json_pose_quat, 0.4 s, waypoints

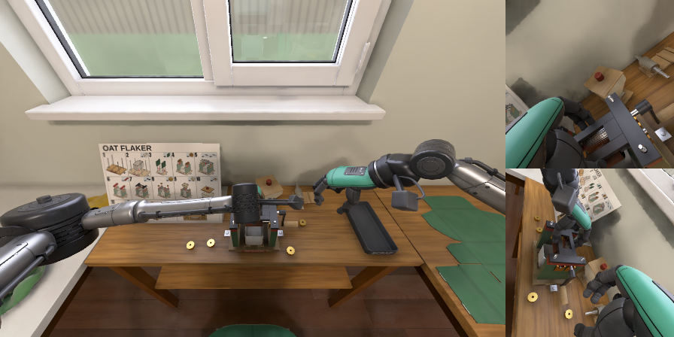R 383 -206 219, 0 0 -100, 61 79 0, 37, tips 15 21 124, 23 73 125, 6 73 125, -10 41 66, -22 39 60. L 417 -4 140, 4 -1 -100, -100 0 -4, 49, tips 15 -15 125, 24 -79 125, 6 -79 125, -10 -40 64, -21 -39 58. Head 0 38. Camera 110 0 585, 75 0 -66, 0 -100 0
{"right": {"position": [0.383, -0.206, 0.219], "rotation": [0.001, -0.324, -0.946, -0.001], "gripper": 0.037, "thumb": [0.015, 0.021, 0.124], "index": [0.023, 0.073, 0.125], "middle": [0.006, 0.073, 0.125], "ring": [-0.010, 0.041, 0.066], "little": [-0.022, 0.039, 0.060]}, "left": {"position": [0.417, -0.004, 0.140], "rotation": [0.011, -0.707, 0.707, -0.017], "gripper": 0.049, "thumb": [0.015, -0.015, 0.125], "index": [0.024, -0.079, 0.125], "middle": [0.006, -0.079, 0.125], "ring": [-0.010, -0.040, 0.064], "little": [-0.021, -0.039, 0.058]}, "head": [0.000, 0.664]}

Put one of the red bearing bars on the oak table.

{"right": {"thumb": [0.015, 0.020, 0.124], "middle": [0.006, 0.072, 0.125], "little": [-0.021, 0.039, 0.060]}, "left": {"position": [0.417, -0.004, 0.146], "gripper": 0.034, "thumb": [0.017, -0.040, 0.120], "index": [0.023, -0.065, 0.123], "middle": [0.006, -0.065, 0.122], "ring": [-0.010, -0.040, 0.059], "little": [-0.020, -0.039, 0.055]}, "head": [-0.001, 0.665]}
